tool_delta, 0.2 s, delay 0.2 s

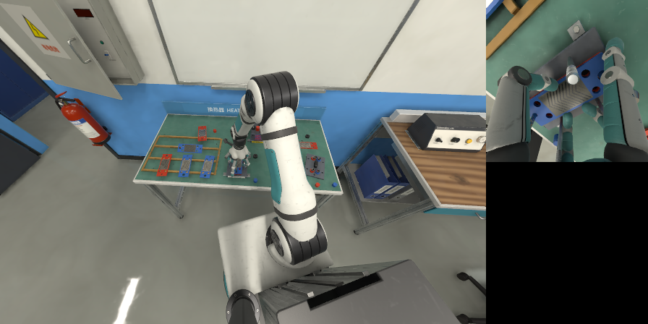R -26 794 561, -4 100 2, 100 4 -5, 54, tips 0 -35 138, 94 -32 143, 19 29 138, -19 29 138, -89 -29 145. Base. Camera 828, 0 82 58, 100 0 0

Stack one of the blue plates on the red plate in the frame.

R500500501500500501504t500498503i500501500m501501502r499501502l500500500
